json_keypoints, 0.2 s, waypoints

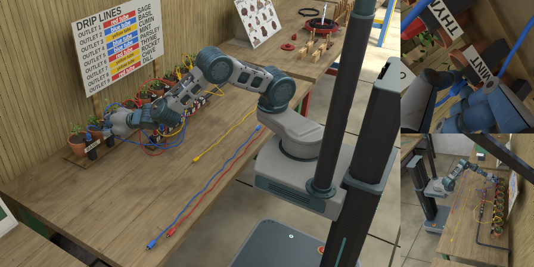R 730 261 113, 88 0 -47, -8 99 -15, 3, tips 0 -24 161, -17 0 123, 0 -2 145, 23 0 94. Base. Camera -217 1057 916, 45 -68 -58, -84 -54 -1
{"arm": {"points": [624.0, 261.1, 168.4, 731.1, 250.1, 114.2, 729.3, 272.8, 110.8], "thumb": [0.0, -24.3, 161.5], "index": [-17.3, 0.0, 122.5], "middle": [0.0, -2.3, 145.1], "ring": [22.7, 0.0, 93.9]}, "base": [0.0, 0.0, 0.000]}

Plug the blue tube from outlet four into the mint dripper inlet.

{"arm": {"points": [625.6, 261.5, 168.6, 731.8, 252.3, 112.7, 730.1, 272.0, 109.8], "thumb": [0.0, -4.4, 152.9], "index": [-23.5, 0.0, 112.7], "middle": [0.0, -15.2, 134.9], "ring": [23.6, 0.0, 98.4]}}
